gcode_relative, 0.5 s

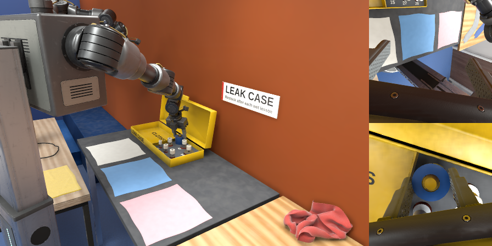R 683 -24 869, 34 6 -94, 18 -98 0, 51. L 535 177 1256, -16 -63 -76, -47 -63 62, 110. Base. Camera -350 -877 1427, 74 59 -34, 63 -78 1

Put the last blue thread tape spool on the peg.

T1 G91 G1 X0.0 Y-1.0 Z0.3 A0.0 B0.0 C0.0 S62.1
